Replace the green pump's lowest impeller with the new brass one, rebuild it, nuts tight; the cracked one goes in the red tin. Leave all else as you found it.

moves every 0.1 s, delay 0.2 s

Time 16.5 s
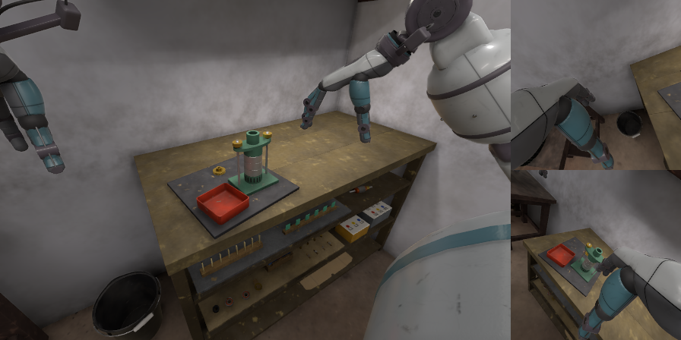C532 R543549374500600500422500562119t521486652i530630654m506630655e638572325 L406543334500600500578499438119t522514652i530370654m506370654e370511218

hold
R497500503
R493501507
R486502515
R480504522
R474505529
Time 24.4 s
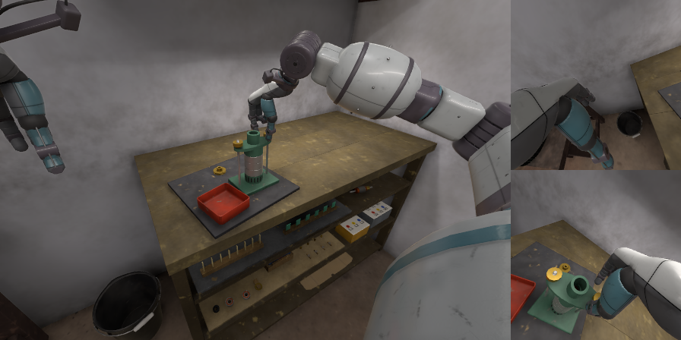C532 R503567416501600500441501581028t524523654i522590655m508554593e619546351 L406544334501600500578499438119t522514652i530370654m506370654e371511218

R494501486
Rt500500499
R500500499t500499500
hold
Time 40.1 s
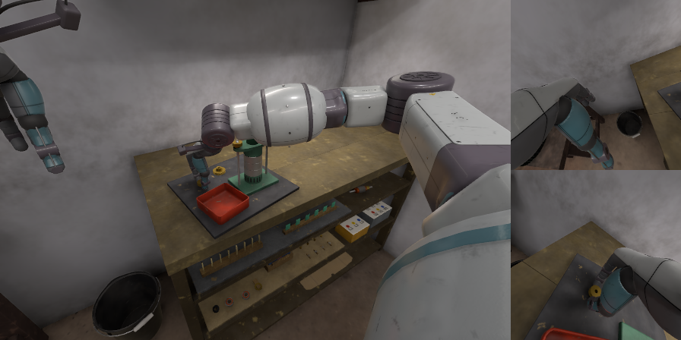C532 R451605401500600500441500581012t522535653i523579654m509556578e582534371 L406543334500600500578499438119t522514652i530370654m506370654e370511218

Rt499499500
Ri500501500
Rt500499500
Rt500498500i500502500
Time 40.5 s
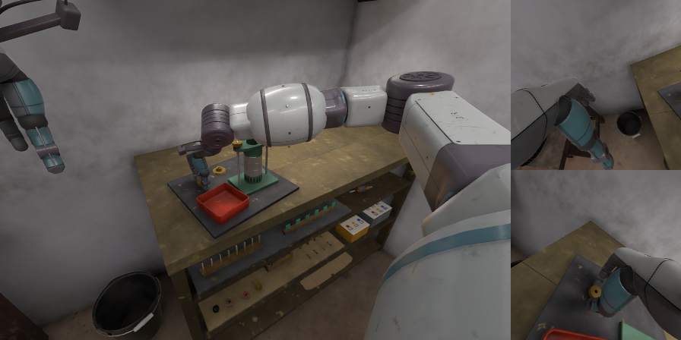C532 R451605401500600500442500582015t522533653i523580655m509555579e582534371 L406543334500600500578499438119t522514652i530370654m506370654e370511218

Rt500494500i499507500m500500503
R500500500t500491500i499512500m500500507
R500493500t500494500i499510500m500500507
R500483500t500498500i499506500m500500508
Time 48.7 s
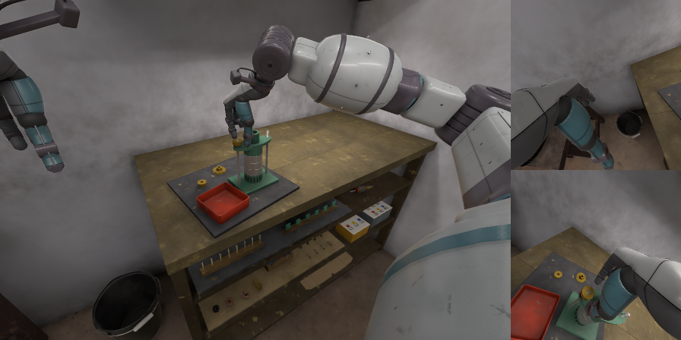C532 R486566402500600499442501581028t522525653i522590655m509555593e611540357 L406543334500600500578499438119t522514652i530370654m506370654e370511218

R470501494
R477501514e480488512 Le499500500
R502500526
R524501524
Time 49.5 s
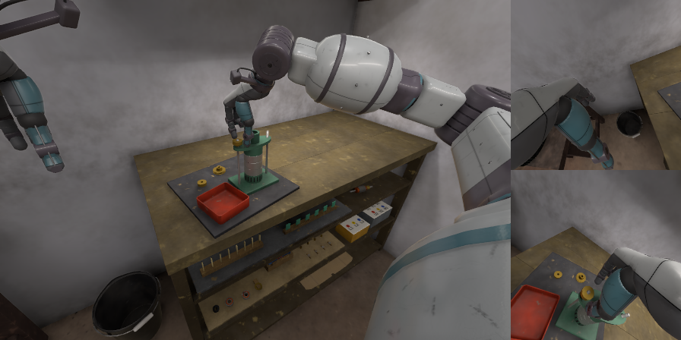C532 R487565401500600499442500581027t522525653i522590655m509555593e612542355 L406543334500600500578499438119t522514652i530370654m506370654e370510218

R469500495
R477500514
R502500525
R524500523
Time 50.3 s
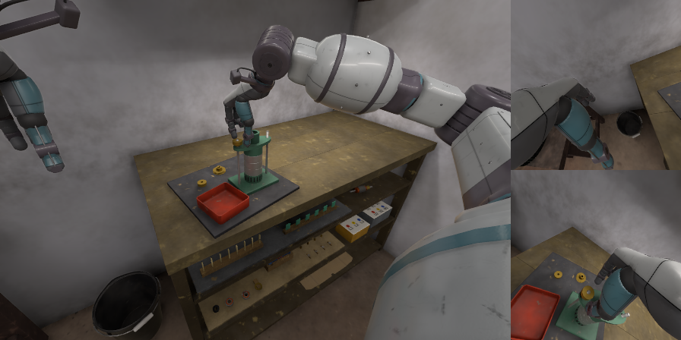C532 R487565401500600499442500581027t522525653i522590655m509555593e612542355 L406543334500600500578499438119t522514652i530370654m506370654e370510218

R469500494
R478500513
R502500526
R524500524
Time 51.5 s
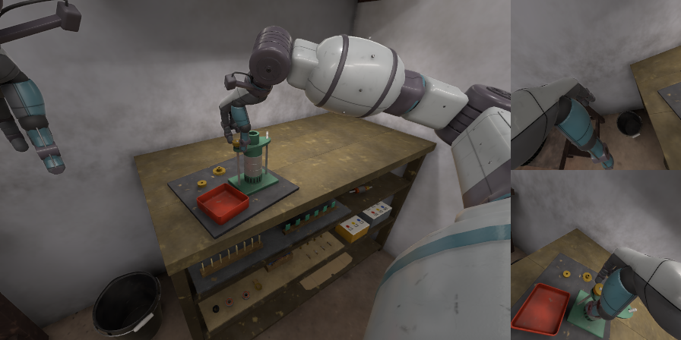C532 R482566395500600500442500581028t521525653i522592655m509555593e610539358 L406544334501600500578499438119t522514652i530370654m506370654e371511218

hold
hold
hold
hold
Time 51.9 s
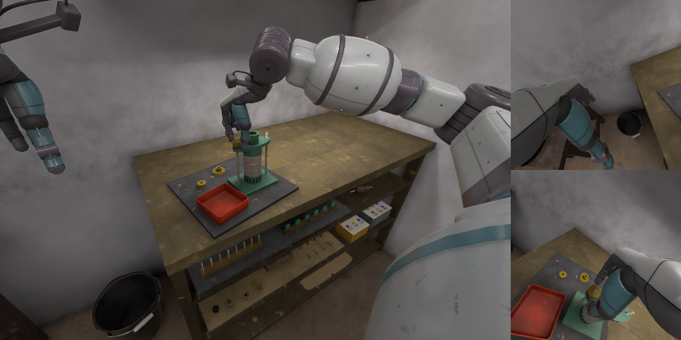C532 R483566398500600500442500581027t522525653i522590655m509555593e609539358 L406543334500600500578499438119t522514652i530370654m506370654e370511218

R513501500
R521500498
R505500489
R480499483
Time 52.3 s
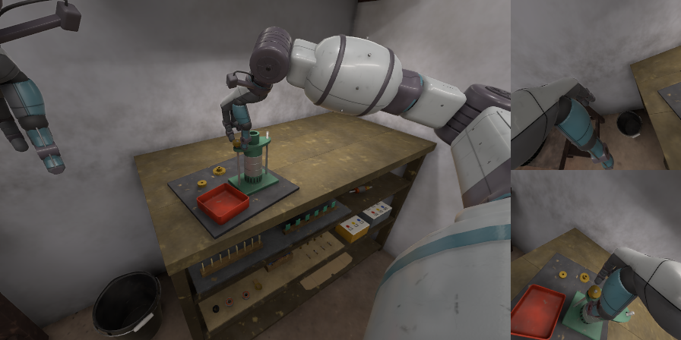C532 R485566398500600500442500581027t522525653i522590655m509555593e611540357 L406544334501600500578499438119t522514652i530370654m506370654e371511218

R468500496i500498499
R474501515i501495499
R499500527
R523500525
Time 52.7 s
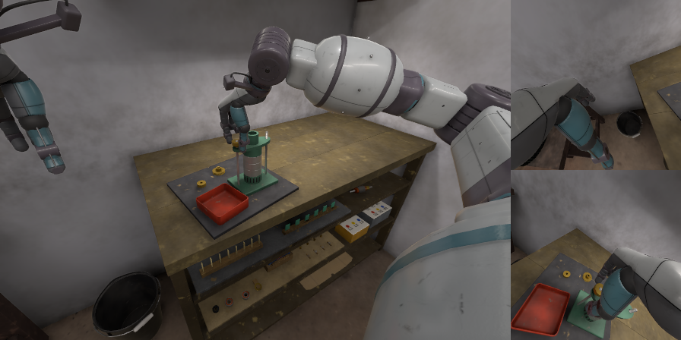C532 R481566395500600500442500581028t521525653i522591655m509555593e608537359 L406544334500600500578499438119t522514652i530370654m506370654e370511218

R533500506
R525501485t497506499
R499500472t499502500
R476499475
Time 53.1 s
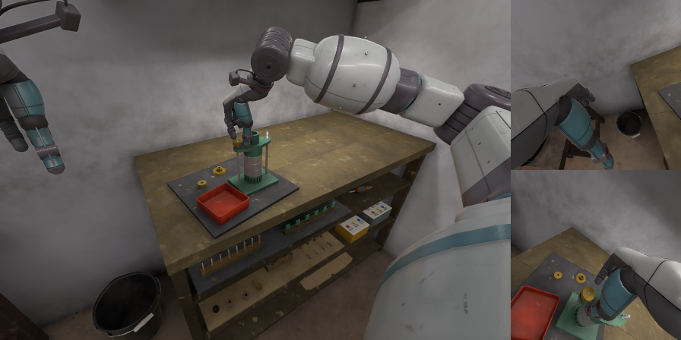C532 R486566402500600499442501581028t522524653i522590654m509555593e610540357 L406543334500600500578499438119t522514652i530370654m506370654e370511218

R468500495i500499500
R476501516i500495500
R501500528i500499500
R523500525
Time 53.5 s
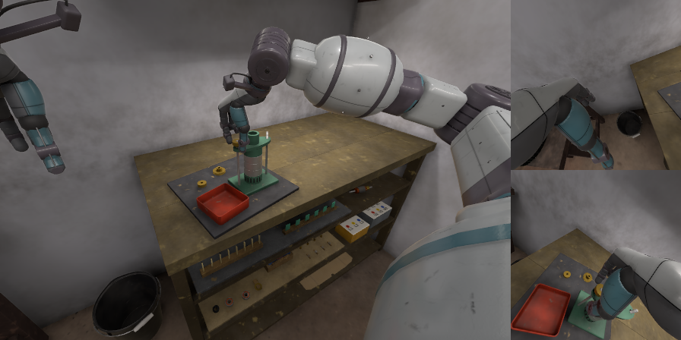C532 R479566396500600500441500581027t521526653i522591655m509555593e606535360 L406544334501600500578499438119t522514652i530370654m506370654e371511218

R532500505
R524500485
R500500473
R479500475
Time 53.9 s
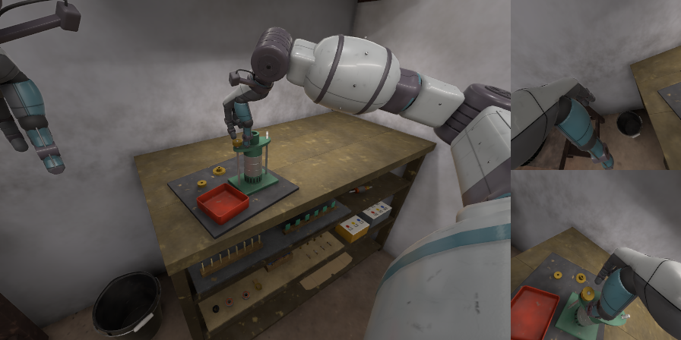C532 R487566401500600499442500581027t521525654i522591655m509555593e612542355 L406543334500600500578499438119t522514652i530370654m506370654e370511218

R480501494
R493502513i500495500
R502501516
hold
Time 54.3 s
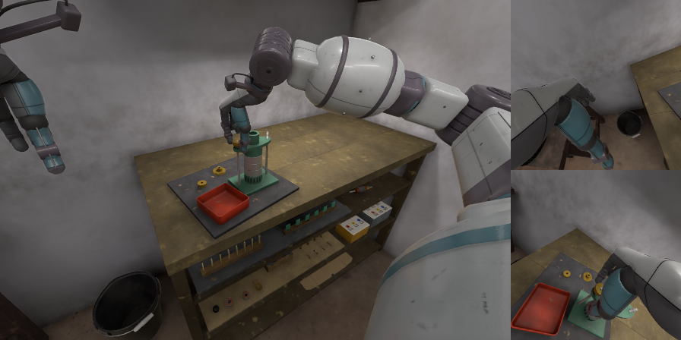C532 R482566395500600500442500581028t521525653i522592655m509555593e610539358 L406544334501600500578499438119t522514652i530370654m506370654e371511218

hold
hold
hold
hold
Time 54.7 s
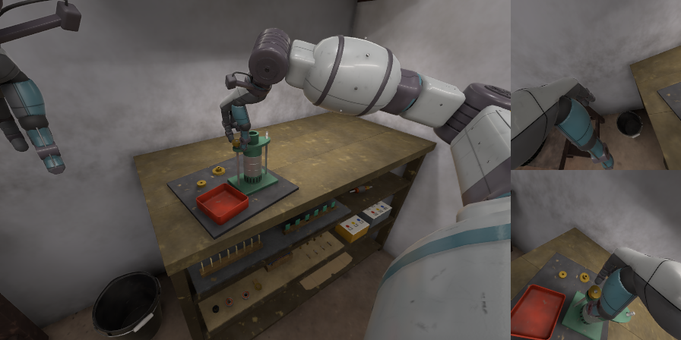C532 R483567398500600500442500581027t521526653i522590655m509555593e609538358 L406543334500600500578499438119t522514652i530370654m506370654e370511218

Rt501504500i501495500
Rt500507500i501492500
Rt501510500i501494500
Rt500505500i501494500
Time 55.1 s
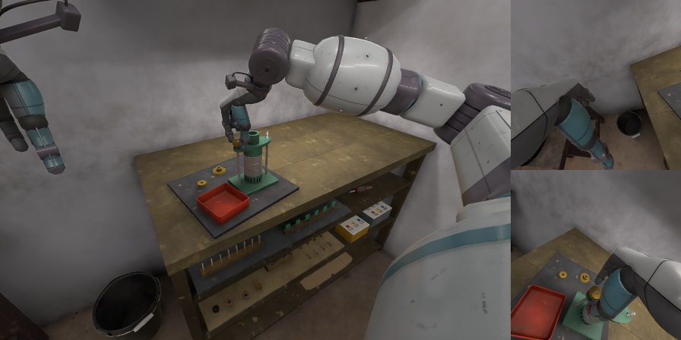C532 R483567398500600500442500581024t521527653i522588655m509555593e609538358 L406544334500600500578499438119t522514652i530370654m506370654e370511218

Rt500504500i500495500
Rt500502499i500497499m500500499
Rt501506498i501494498m500500497
Rt501511497i502490497m500499496
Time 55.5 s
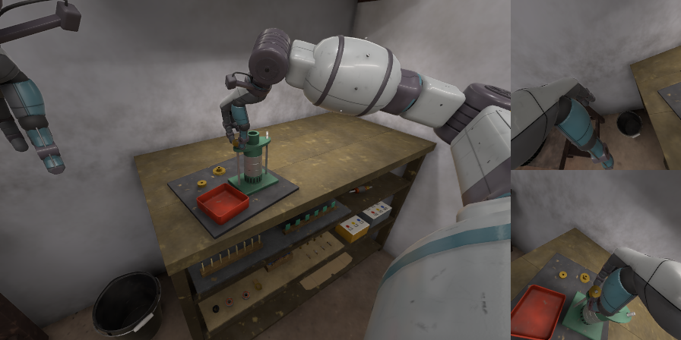C532 R483567398500600500442500581015t521533654i523582655m509555593e609538358 L406544334500600500578499438119t522514652i530370654m506370654e370511218

Rt501512497i502489497m500500496
Rt501513497i501489497m500500496
Ri501489497m500500496
Rm500500496
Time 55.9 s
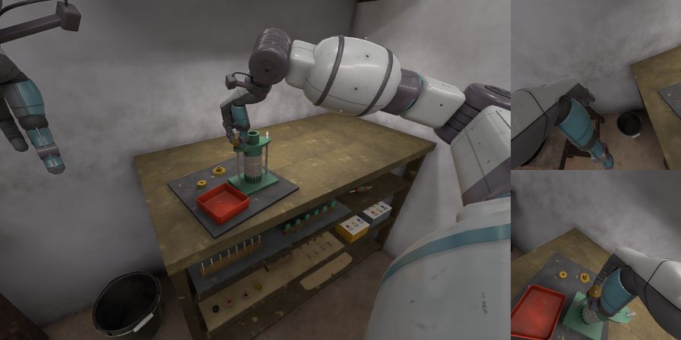C532 R483567398500600500442500581012t521534653i524580654m509554589e609538358 L406544334500600500578499438119t522514652i530370654m506370654e370511218

Rt502513497i502488497m500500496
R500499500t502514497m500500496
Rm500500496
R499498500i502487497m500500496
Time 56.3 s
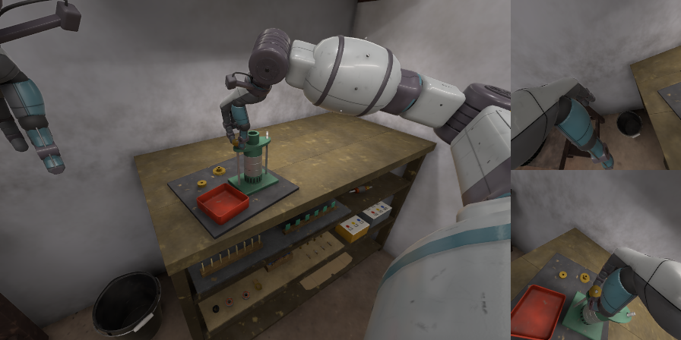C532 R483567398500600500442500581012t521535653i523579654m509555584e609538358 L406544334500600500578499438119t522514652i530370654m506370654e370511218

R499498500m500501497
R500497500
R500497500
R500497500
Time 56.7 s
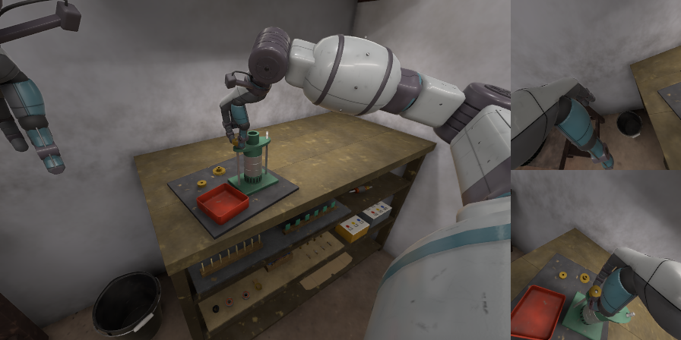C532 R482566398500600500442500581012t521535653i524579655m509555580e609538358 L406544334500600500578499438119t522514652i530370654m506370654e370511218

hold
hold
hold
R500495501
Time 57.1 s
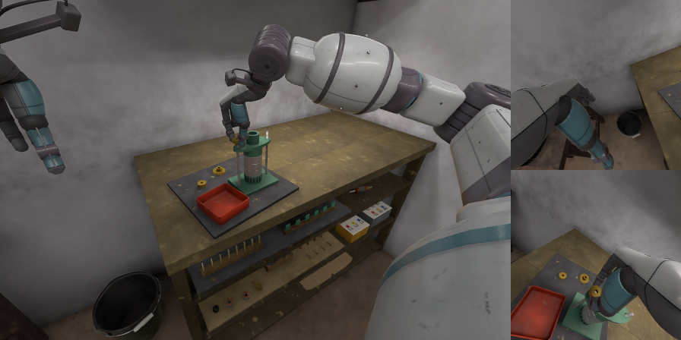C532 R482565398500600500442500581012t521535653i524579655m509556579e609538358 L406544334500600500578499438119t522514652i530370654m506370654e370511218

R500491500
R500488500
R500487501
R504482503
R509478507
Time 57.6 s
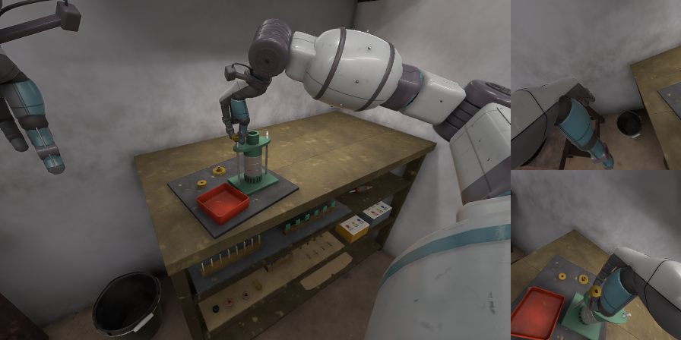C532 R483562398500600500442500581012t521535653i524579655m509556579e608537358 L406544334500600500578499438119t522514652i530370654m506370654e370511218

R518483514t503514496
R527491521
R536499528
R541502532
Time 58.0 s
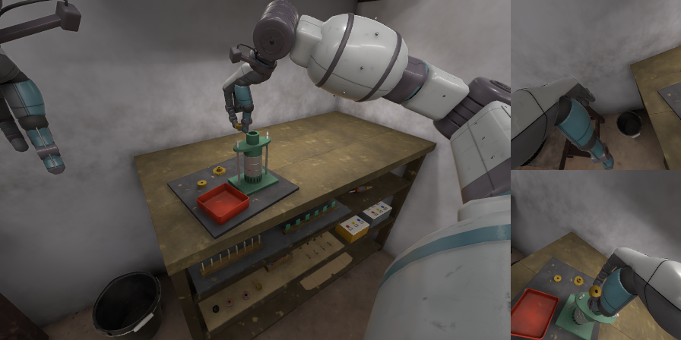C532 R486555402500600500442500581012t521535653i524579655m509556579e609537358 L406544334501600500578499438119t522514652i530370654m506370654e371511218

R543503533e518520488
R543504533e517516487
R542510533
R540516532
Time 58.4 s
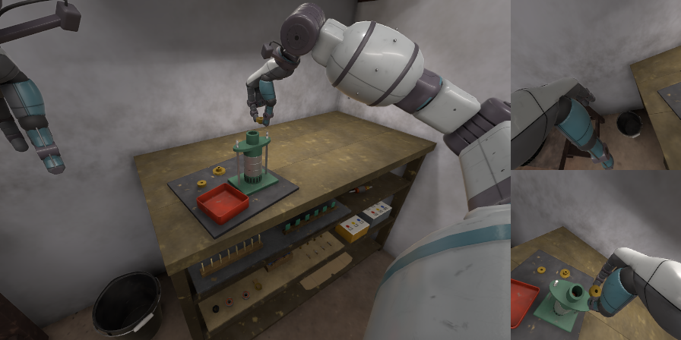C532 R505555416500600499441500581012t522535653i524579655m509556579e618547352 L406544334500600500578499438119t522514652i530370654m506370654e370511218

R536525529501501500500
R532534525
R524543518
R516550512
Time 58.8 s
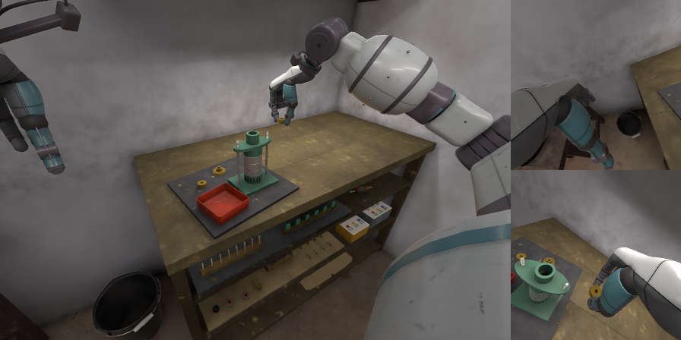C532 R520561427500600499442500581012t522535653i524579655m509556579e622553348 L406544334500600500578499438119t522514652i530370654m506370654e370511218

R509553506
R504554503e510510488
R501554500
R500552499
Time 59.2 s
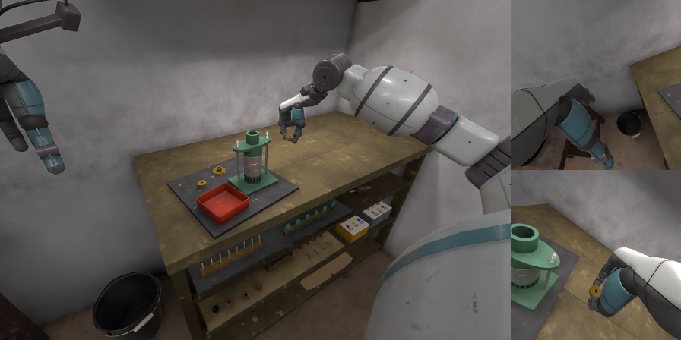C532 R527581433500600500442500581012t522535653i524579655m509556579e626561342 L406544334500600500578499438119t522514652i530370654m506370654e370511218

R500541499
R500529500500500500500
R500514500
hold
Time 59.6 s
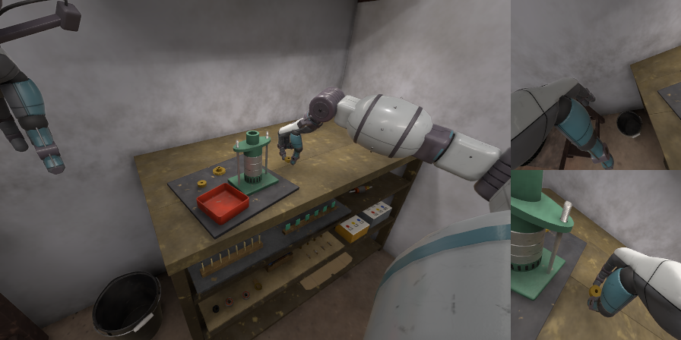C532 R528602433500600500442500582012t522535653i524579655m509556579e629564338 L406544334500600500578499438119t522514652i530370654m506370654e370511218

R500499499
hold
R500500500
R500502500
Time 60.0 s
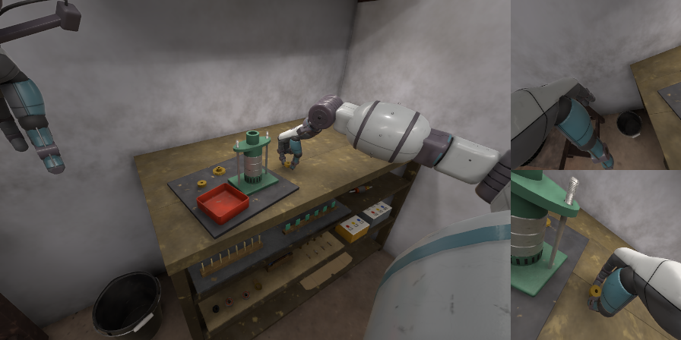C532 R528606433500600500442500581012t522535653i524579655m509556579e629565338 L406543334500600500578499438119t522514652i530370654m506370654e370511218

R500505500
R500506500
R500506500
R500505500
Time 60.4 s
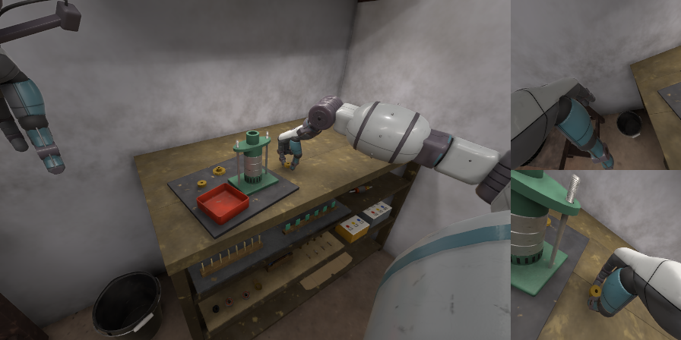C532 R528607433500600500442500581012t522535653i524579655m509556579e630565338 L406544334500600500578499438119t522514652i530370654m506370654e370511218

R500500500
hold
hold
hold
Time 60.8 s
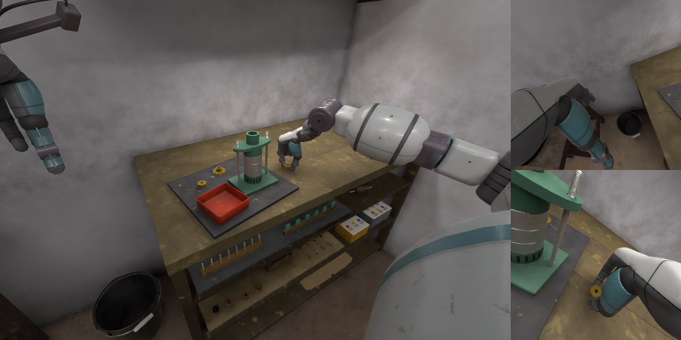C532 R528608433500600500442500581012t522535653i524579655m509556579e630565338 L406543334500600500578499438119t522514652i530370654m506370654e370511218

hold
hold
Rt502508499i501493498
R500500500500501500500t500501500i500499500
Rt500499500i500501500
